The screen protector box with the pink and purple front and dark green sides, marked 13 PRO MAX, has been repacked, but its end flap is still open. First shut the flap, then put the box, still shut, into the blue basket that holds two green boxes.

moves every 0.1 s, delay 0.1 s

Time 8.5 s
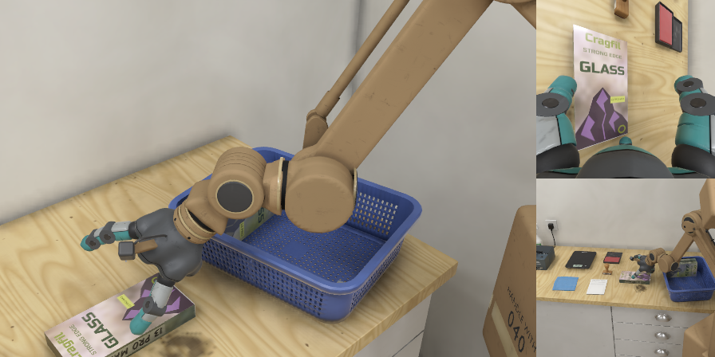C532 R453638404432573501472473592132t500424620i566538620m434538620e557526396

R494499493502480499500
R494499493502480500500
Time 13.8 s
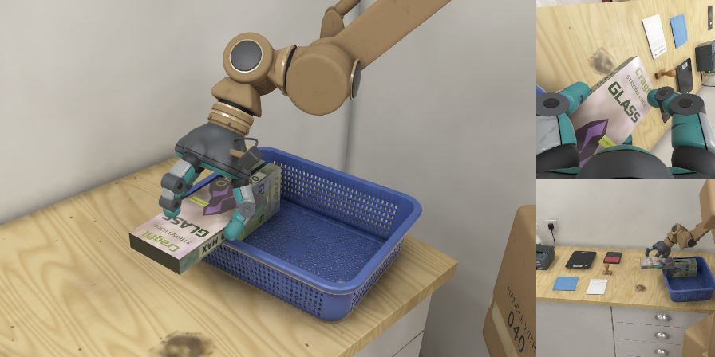C532 R479615414462577448408467520089t500440620i536521618m446531619e576511411

R545500526m521490498
R545500526t500514499m521490498
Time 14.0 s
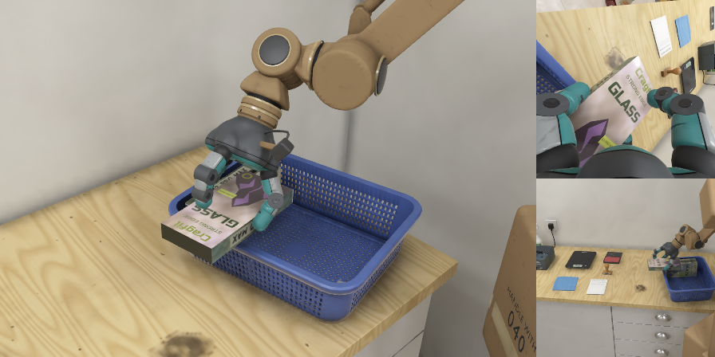C532 R486615418461577448408467520089t500440620i536521618m446531619e579509412

R545501526m520490498
R544504526m520490498
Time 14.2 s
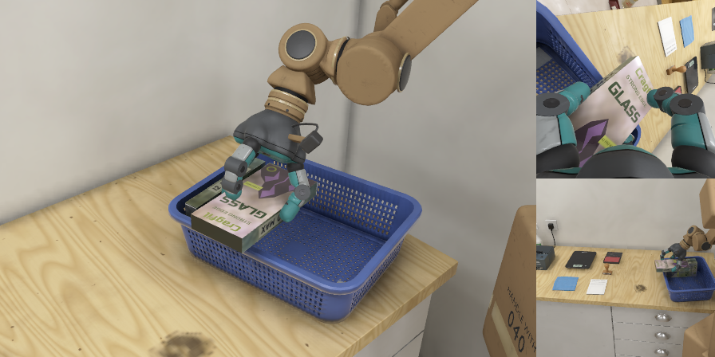C532 R496615424462577448408467520088t500440620i536521618m446531619e583507414

R538515522i501500500m520491498
R530527518m520491498
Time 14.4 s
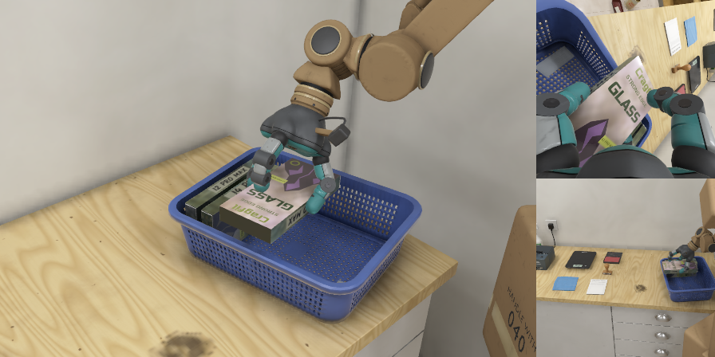C532 R505616429461576448408467520088t500440620i536521618m446531619e587506416

R517536511m520491499
R508541506m520491499
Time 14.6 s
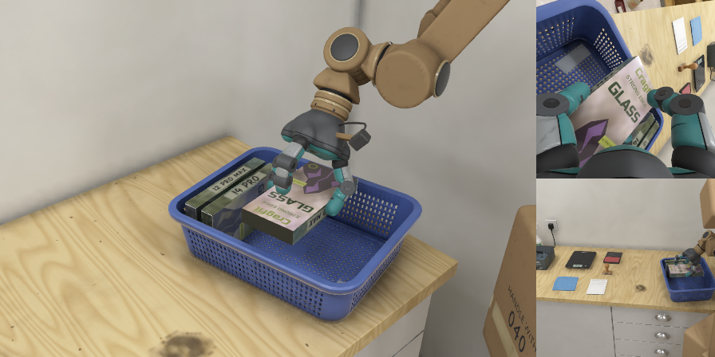C532 R512621433461576448408467520089t500440620i536521618m446531619e587508420

R503542502m520491498
R501538501m520491498
